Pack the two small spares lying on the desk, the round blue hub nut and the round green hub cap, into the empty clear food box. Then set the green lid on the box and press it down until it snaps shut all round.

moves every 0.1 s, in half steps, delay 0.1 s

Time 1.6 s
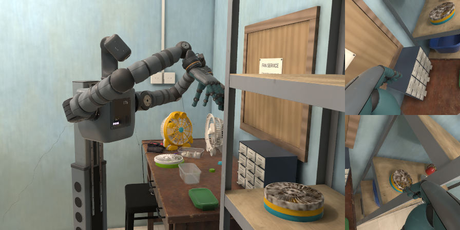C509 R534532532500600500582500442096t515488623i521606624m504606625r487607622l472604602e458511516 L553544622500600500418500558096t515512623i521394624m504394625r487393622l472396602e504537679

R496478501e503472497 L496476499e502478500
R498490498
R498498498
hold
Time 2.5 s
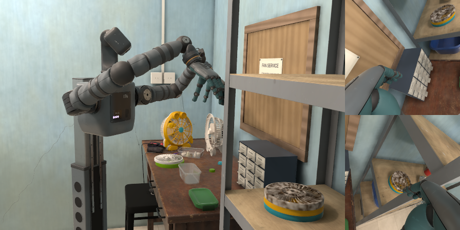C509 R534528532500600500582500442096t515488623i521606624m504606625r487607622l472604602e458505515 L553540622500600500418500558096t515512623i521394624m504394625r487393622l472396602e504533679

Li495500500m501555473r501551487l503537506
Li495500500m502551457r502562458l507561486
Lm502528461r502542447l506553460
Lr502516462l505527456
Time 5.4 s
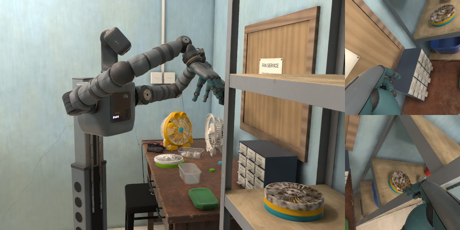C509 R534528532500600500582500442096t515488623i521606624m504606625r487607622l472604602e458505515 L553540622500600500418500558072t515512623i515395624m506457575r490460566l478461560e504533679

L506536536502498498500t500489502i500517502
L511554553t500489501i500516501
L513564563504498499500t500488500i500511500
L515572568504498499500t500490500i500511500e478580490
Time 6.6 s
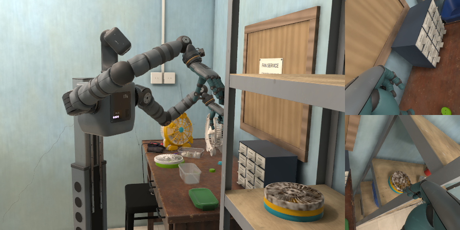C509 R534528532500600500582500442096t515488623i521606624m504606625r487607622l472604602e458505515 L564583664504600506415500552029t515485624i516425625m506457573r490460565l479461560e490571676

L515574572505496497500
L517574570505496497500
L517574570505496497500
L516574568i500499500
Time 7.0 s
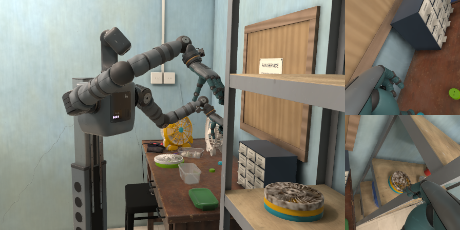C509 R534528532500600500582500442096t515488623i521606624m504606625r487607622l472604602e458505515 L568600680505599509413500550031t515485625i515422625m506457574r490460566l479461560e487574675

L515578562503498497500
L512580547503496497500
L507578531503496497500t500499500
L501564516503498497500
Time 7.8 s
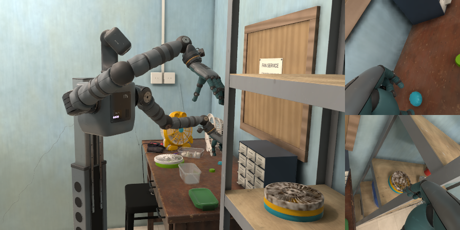C509 R534528532500600500582500442096t515488623i521606624m504606625r487607622l472604602e458505515 L572627694507599512412500547031t515485625i515422625m506457574r490460566l479461560e492575672

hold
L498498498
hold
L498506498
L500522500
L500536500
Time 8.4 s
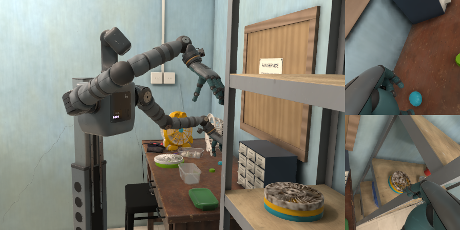C509 R534528532500600500582500442096t515488623i521606624m504606625r487607622l472604602e458505515 L572627694507599512412500547031t515485625i515422625m506457574r490460566l479461560e492575672

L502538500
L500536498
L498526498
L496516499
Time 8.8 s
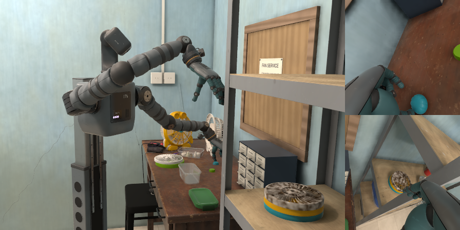C509 R534528532500600500582500442096t515488623i521606624m504606625r487607622l472604602e458505515 L573636695507599512412500547031t515485625i515422625m506457574r490460566l479461560e496575669

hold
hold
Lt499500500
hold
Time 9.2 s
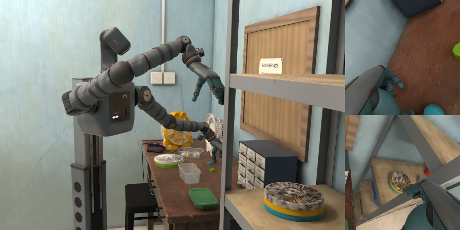C509 R534528532500600500582500442096t515488623i521606624m504606625r487607622l472604602e458505515 L573637695507599513412500547031t516485624i515422625m506457574r490460566l479461560e497574669

L493498497500502500500t499499500
L491480498500506500500
L481460498498512498500
L464446495500518498500
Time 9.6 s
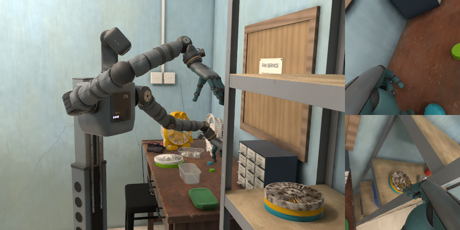C509 R534528532499600500582500442096t515488623i521606624m504606625r487607622l472604602e458505515 L573635695507599512414500550031t515485624i515421625m506457574r490460566l479461560e496574669

L447452493500520500500
L439468492500520500500
L443486492500514500500
L456496493500508500500
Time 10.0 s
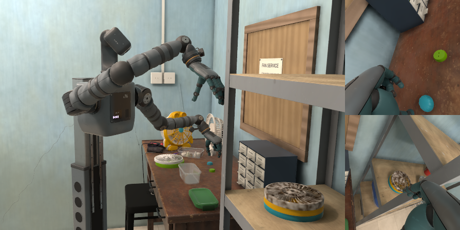C509 R533528532500600500582500442096t515488623i521606624m504606625r487607622l472604602e458505515 L562626694509599511422500562031t515484624i515421625m506457574r490460566l479461560e485577674

L471498496498504502500
hold
L496498499500502500500
hold
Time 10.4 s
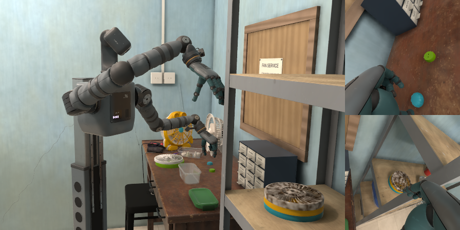C509 R534528532500600500582500442096t515488623i521606624m504606625r487607622l472604602e458505515 L557626693509599511423500564031t515484624i515421625m506457574r490460566l479461560e479579674

hold
L498516500
L498534500
L498540498
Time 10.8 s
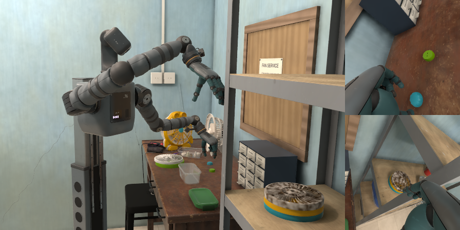C509 R534528532500600500582500442096t515488623i521606624m504606625r487607622l472604602e458505515 L557629693509599511424500565031t515484624i515421625m506457574r490460566l479461560e480579674

L498538498500498500500
L496532499
L498522498
L498510498
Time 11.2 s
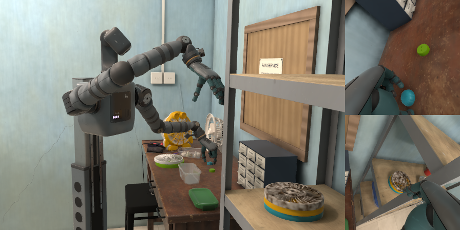C509 R534528532500600500582500442096t515488623i521606624m504606625r487607622l472604602e458505515 L557637693509599511423500564031t515484624i515421625m506457574r490460566l479461560e481581672

hold
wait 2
Lt500494500i500505500
Lt500489500i500511500
Lt500488500i500512500
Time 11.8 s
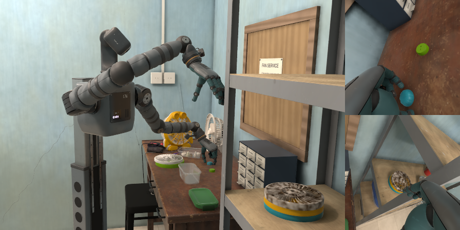C509 R534528532500600500582500442096t515488623i521606624m504606625r487607622l472604602e458505515 L557637693509599511423500564030t515484624i515422625m506457574r490460566l479461560e482581672

Lt500488500i500512500
Lt501498499i500503499
Lt501493498i501508498m500500499r500500498l500500498
Lt502488497i502513497m500500497r500500497
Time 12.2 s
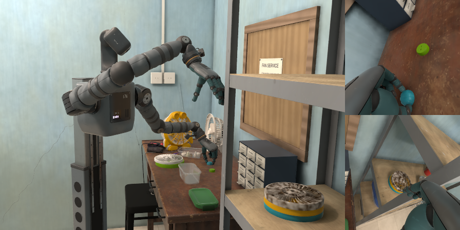C509 R534528532500600500582500442096t515488623i521606624m504606625r487607622l472604602e458505515 L557637693509599511423500564016t514475624i515432625m506457574r490460566l479461560e482581672

Lt502486497i502514497l501500497
Lm500500497r500500497
Lt501486497i502514496m500500497r500500497l501499497
L494492499m500500497r500500497
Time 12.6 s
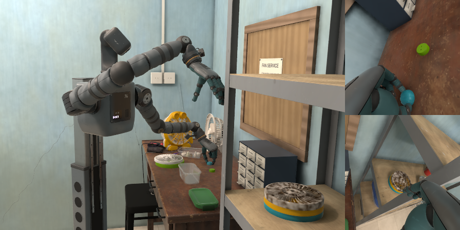C509 R534528532500600500582500442096t515488623i521606624m504606625r487607622l472604602e458505515 L557637693509599511423500564013t515473624i515433625m506457571r490460562l479461557e482581672

L493474497500502500500m500500497r500500497l500500498
L488452482500506500500m500500497r500500497l500500498
L473440461500512500500t501491498i501510498m500500497l500500498
L458446439500518500500t501492498i501509498m500500497r500499498l500499498
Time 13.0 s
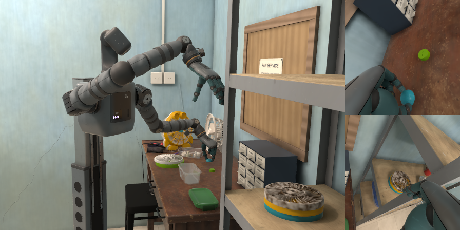C509 R534528532500600500582500442096t515488623i521606624m504606625r487607622l472604602e458505515 L556630690509599510425500567013t515473624i515433625m506456567r490460559l479460554e479581673

L447458423500522500500t501491498i501510498m500500497l500499498
L443468414498526500500t501489497i502512497m500499498r499499498
L442472410498528500500t501488497i502513497r499499499l500499499
L442474410498528500500t501486496i502515496m500499499
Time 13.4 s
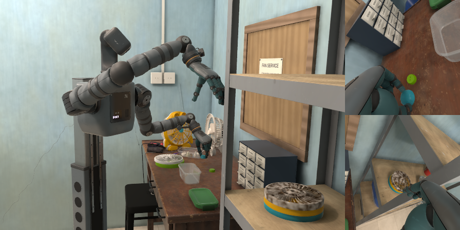C509 R534528532500600500582500442096t515488623i521606624m504606625r487607622l472604602e458505515 L546622676511599509436500577014t515473624i515433626m506456564r490459557l479459552e467585672

L440474410498528500500r500498499
L440476410498528500500i502514496
L442484408498528500500
L442494410498526502500
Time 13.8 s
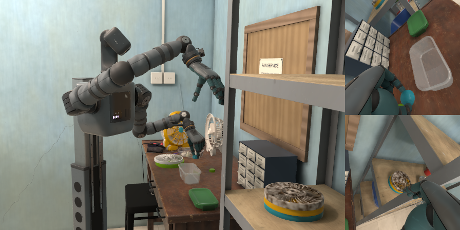C509 R534528532500600500582500442096t515488623i521606624m504606625r487607622l472604602e458505515 L534616656513599507454500589014t515473624i515434626m506455563r490457556l478458551e457587669

L446502417500522502500
L454506430498516500500
L466508446498512500500t501489497i501512496
L477506468t501490498i501511497
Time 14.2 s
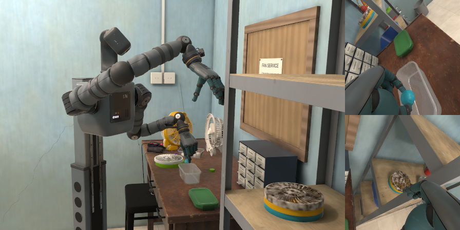C509 R534528532500600500582500442096t515488623i521606624m504606625r487607622l472604602e458505515 L521617636513599504470500595014t515473624i515434626m506455563r490457556l478458551e450588666

L489502488t501494499i501506499
Li501506499m500500501r500500501
Lm500500502l500500501
hold
hold
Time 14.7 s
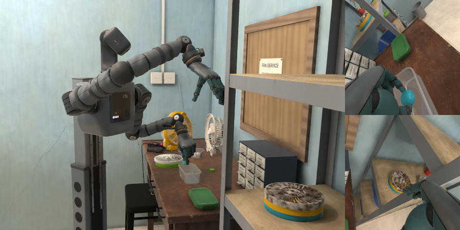C509 R534528532500600500582500442096t515488623i521606624m504606625r487607622l472604602e458505516 L520617634513599504471500596015t515474624i515433626m506455563r490457556l478458551e448589664

hold
L496498499
hold
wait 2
L498516500
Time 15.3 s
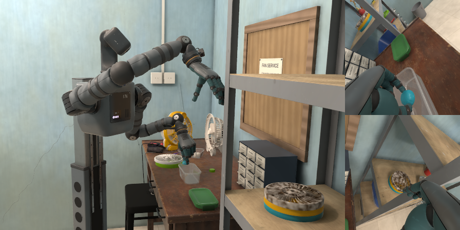C509 R534528532500600500582500442096t515488623i521606624m504606625r487607622l472604602e458505515 L519617634513599504471500596015t515474624i515433626m506455564r490457557l478458552e448589664

L498532500e492508483
L496546501500502498500
L498554500
L498554498
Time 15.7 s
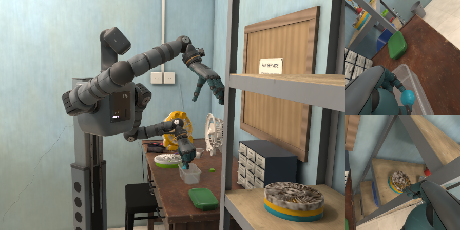C509 R534528532500600500582500442096t515488623i521606624m504606625r487607622l472604602e458505515 L519625634513599504472500596015t515474624i515433626m506455564r490457557l478458552e446590662

L498548498t500494498m500500501r500501501l501501501e495502497
L498538498e497496507
L496526501e500494510
L496512501e501496506
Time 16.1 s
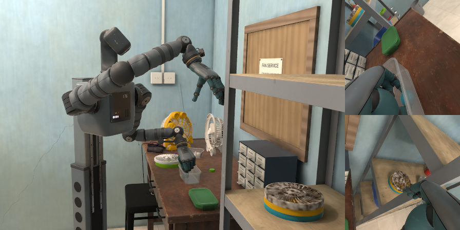C509 R534528532500600500582500442096t515488623i521606624m504606625r487607622l472604602e458505515 L520635634514599504472500596015t515474624i515433626m506455565r490458558l479459553e445590661

hold
Lt500493499i501507498
Ll500500499
Lt500495499i501505499
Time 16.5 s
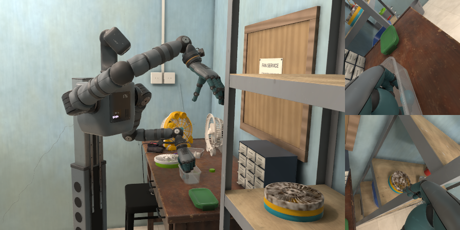C509 R534528532500600500582500442096t515488623i521606624m504606625r487607622l472604602e458505515 L519636634514599504472500596015t514474624i515434625m506455565r490458558l479459553e445590662

L498502500t500498500i500502500l500499500
Lt500501500i500499500l500500501
Lt500501500i500498500
L498498500t500502499i500497500
L498494498t501502499i500497500
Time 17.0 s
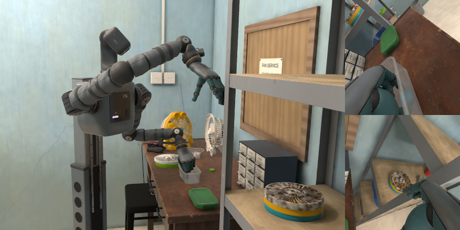C509 R534528532500600500582500442096t515488623i521606624m504606625r487607622l472604602e458505516 L519636634514599504472500596017t514476624i515432625m506455565r490458558l478459553e445590662

L498486498t501506500i500493500m500500501r500500501l501500501
L498472500i500493500m500501505r500502503l501502503
L498456500i500495500m500500506r500503504l501501504
L498434500m500500506r500502504l500501504
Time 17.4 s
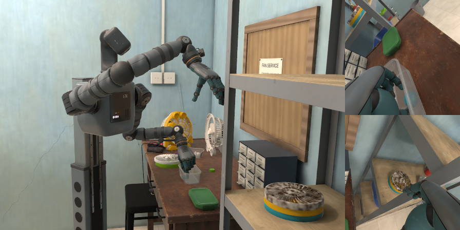C509 R534528532500600500582500442096t515488623i521606624m504606625r487607622l472604602e458505515 L520632634514599504472500596026t515481624i515425625m506456568r490459560l479460555e445589663

L503420503m500500504r500500502
L527432523501510496500r500500502l500500502
L555458546500522490500r500500502
L572486558499528488500m500500501r500500502e576486529
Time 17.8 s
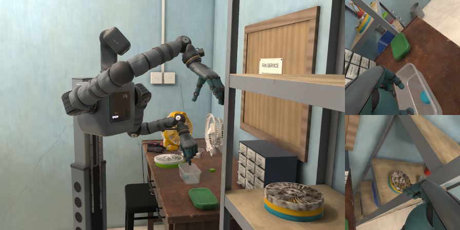C509 R533528532500600500582500442096t515488623i521606624m504606625r487607622l472604602e458505515 L524617637517599503477500597027t515482624i515424625m506456573r490461564l478461558e450586669

L577504563501530485500l500500501e578486520
L579512565503530485500r500499501
L577516565503530485500
L570524561501528485500
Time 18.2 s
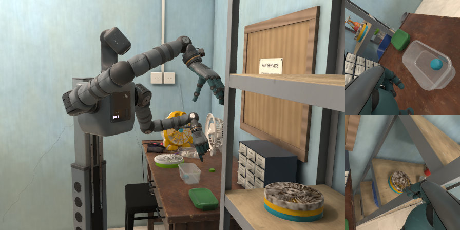C509 R534528532500600500582500442096t515488623i521606624m504606625r487607622l472604602e458505515 L542618651527596499500501600027t515482624i515424625m506456574r490460566l478461560e467582674

L560532553501522487500
L543534538502514491500
L528530525501508494500
L513516514501504496500
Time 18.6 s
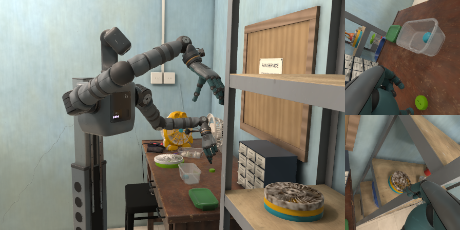C509 R534528532500600500582500442096t515488623i521606624m504606625r487607622l472604602e458505515 L555625661533594494515501599027t515482624i515424625m506456574r490460566l478461560e482577675

hold
hold
hold
hold
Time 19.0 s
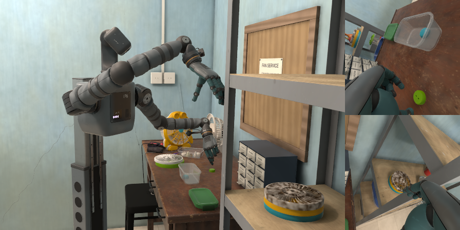C509 R534528532500600500582500442096t515488623i521606624m504606625r487607622l472604602e458505515 L556626662534594494516500599027t515482624i515424625m506456574r490460566l478461560e485576674

hold
L498516498t500503500i500498500
L497532497
L496540499500500502500i500498500
L496540499
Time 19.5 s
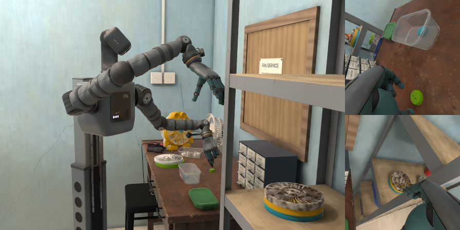C509 R534528532500600500582500442096t515488623i521606624m504606625r487607622l472604602e458505515 L556630662534594494516500599030t515484624i515423625m506456574r490460566l478461560e485577673

L498530498
L498520498
L498510500
hold
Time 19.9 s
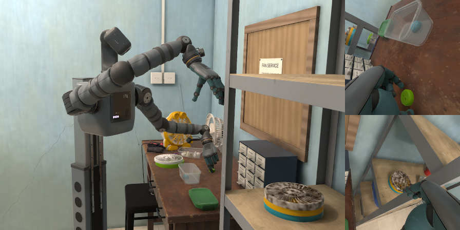C509 R534528532500600500582500442096t515488623i521606624m504606625r487607622l472604602e458505515 L556637662533594494516500599031t515485624i515422625m506456574r490460566l478461560e487579671

hold
hold
Lt500497500i500503500
Lt500492500i500508500
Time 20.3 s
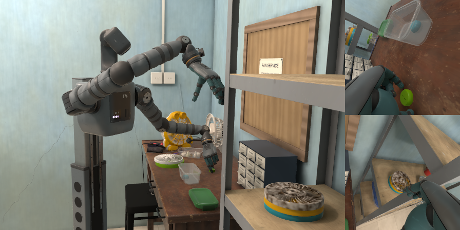C509 R534528532500600500582500442096t515488623i521606624m504606625r487607622l472604602e458505515 L556637662534594494516500599031t515484624i515422625m506456574r490460566l478461560e487579671

Lt500488500i500512500
Lt501489500i501512500
Lt501490500i501513500
Lt501500500i501505499
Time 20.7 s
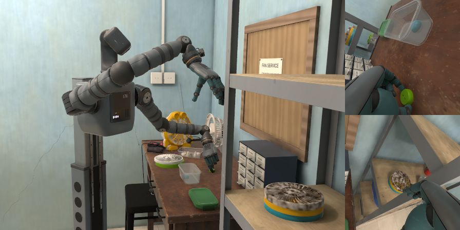C509 R534528532500600500582500442096t515488623i521606624m504606625r487607622l472604602e458505515 L557637662534594494516500599017t514475624i514429626m506456574r490460566l478461560e487579671

L496504501t501495499i502509498m500500498r500500498l501500498
Lt502489497i503514496m500500497r500500497
Lt501488497i502514496m500500497l501500497
Lt502486496i502516496m500500497r500500497
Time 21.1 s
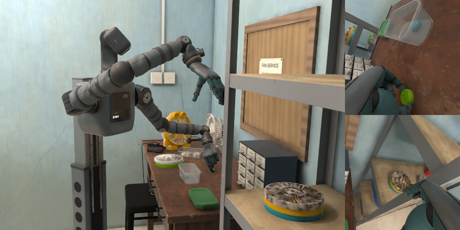C509 R534528532500600500582500442096t515488623i521606624m504606625r487607622l472604602e458505515 L557637662534594494516500599016t515474624i515431625m507456572r490460564l479461558e487579671

L496500501m500500497r500500497l501500498
L494484499m500500497r500500497l500500498
L491462494
L479440478500498500500t500490498i501510498m500500497r500500497l500500498
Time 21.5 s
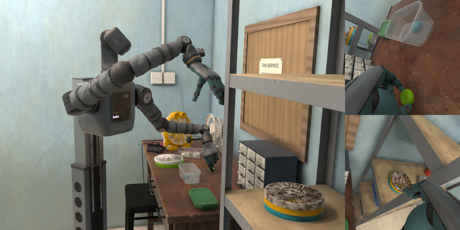C509 R534528532500600500582500442096t515488623i521606624m504606625r487607622l472604602e458505515 L556635662533594494516500599015t515474624i515432625m507456568r490460560l479461555e486579671

L463428459500496500500t500494499i501506499m500500497l500499498
L449434441500494500500t500493499i501507499m500500497r500499498
L440446429500492500500t501491498i501509498m500499498l500499498
L434458420498492500500t501490498i501511498m500499498r499499499
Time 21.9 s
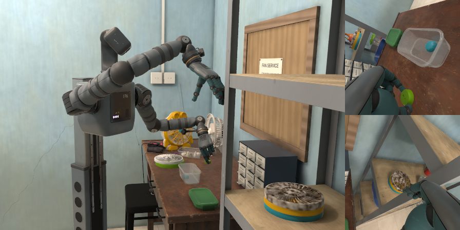C509 R534528532500600500582500442096t515488623i521606624m504606625r487607622l472604602e458505515 L548621652534594496513499599016t515475624i515432626m507456565r491460558l479460553e476580675

L432470418498494500500t501488497i501512497r499499499l500499499
L434486420500496500500t501487497i502513497l500499499
L439500425500496500500t501488497i502512497m500500499r500499499
L451506441498496498500t501493499i501507499r500499499
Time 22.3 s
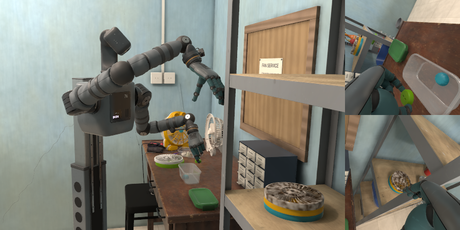C509 R534528532500600500582500442096t515488623i521606624m504606625r487607622l472604602e458505515 L535616637534594498508499600016t515474624i515432626m507455563r490459557l478459552e462584672

L465506458t501494499i501506499m500500501r500499500
L481502479l500500501
L492500493i501507498r500500501
hold
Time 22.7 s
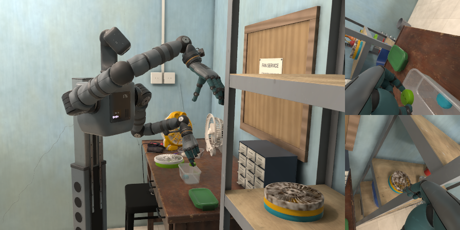C509 R534528532500600500582500442096t515488623i521606624m504606625r487607622l472604602e458505515 L527617627534594498506500600017t515475624i515432626m507455564r490458557l478458551e455586669

Lm500501501r500500501
L498502500
L497514505
L497530507
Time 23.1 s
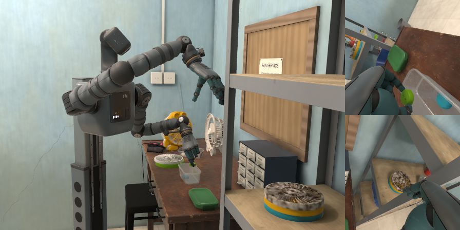C509 R534528532500600500582500442096t515488623i521606624m504606625r487607622l472604602e458505515 L527618627534594498506500600016t515475624i515432625m507456565r490458558l478458552e455586669

L497546505
L497554503
L496554501
L498548498
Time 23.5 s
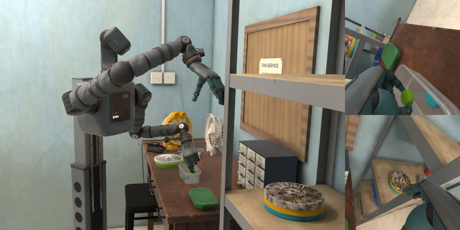C509 R534528532500600500582500442096t515488623i521606624m504606625r487607622l472604602e458505515 L527627628534594498506500600016t515475624i515432625m507456565r490458558l478458552e453588667

L498538500
L498526500500500500500
L498512498
L498502498
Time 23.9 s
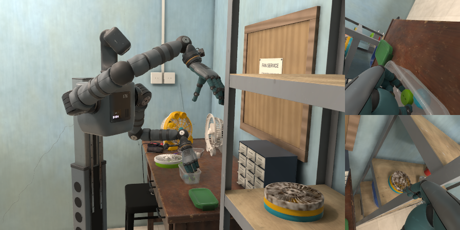C509 R534528532500600500582500442096t515488623i521606624m504606625r487607622l472604602e458505515 L527636628534594498507500600016t515475624i515432625m507456565r490458558l478458552e452589665

Lt501491498i501507498
Lt501489498i501509498m500499499r500500499
Lt501492498i501507498
L498502498t500497500i500503500m500500499
Lt500501500i500499500m500501501r500500501
Lt500502500
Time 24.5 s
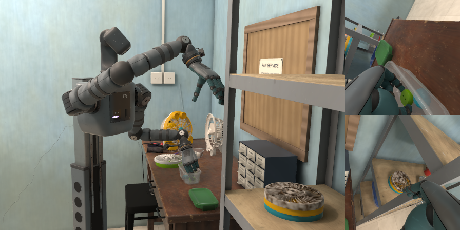C509 R534528532500600500582500442096t515488623i521606624m504606625r487607622l472604602e458505515 L527636628534594498506500600017t514475624i515432625m507455564r490458557l478458552e452589665

L498498500t500502500i500498500
L498494500t500503500i500497500
L498486500t501506500i500493500m500500501r500500501l500501501e503502497
L498470500t501505500m500500505r500501504l501502503
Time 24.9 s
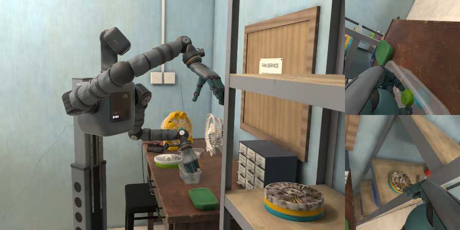C509 R534528532500600500582500442096t515488623i521606624m504606625r487607622l472604602e458505516 L527636628534594498506500600020t514477624i514430625m507456565r490458558l478458552e452589665

L498454498m500500506r500501505l500501502
L498434498i500499500m499500506r500501505l501502503
L499420494500504500500m499500504r500501503l501502503
L501430475503518503500m500500503r500500502
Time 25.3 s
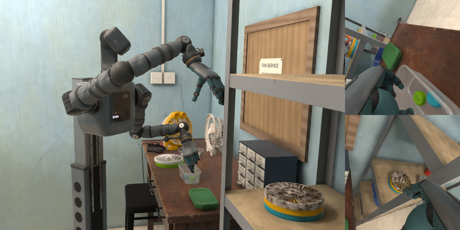C509 R534528532500600500582500442096t515488623i521606624m504606625r487607622l472604602e458505515 L527626628534594498506500600027t515482624i514424625m507456571r490459563l478460555e453588667

L505450454505530505500m500500502r500500502
L506474441505536505500l500500501
L505492438503536505500
L506500440503536505500l500499501
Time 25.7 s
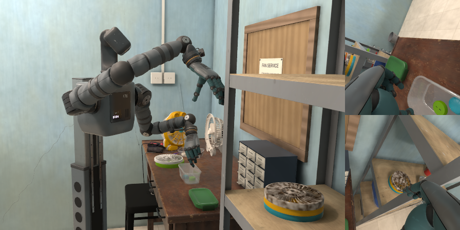C509 R534528532500600500582500442096t515488623i521606624m504606625r487607622l472604602e458505515 L529615617530595494529497596027t515482624i515424625m506457574r490459566l479462558e467585671

L506502443505536505500e579498477
L507502445505536505500l500499501
L505500446503536505500
L505500446503536505500
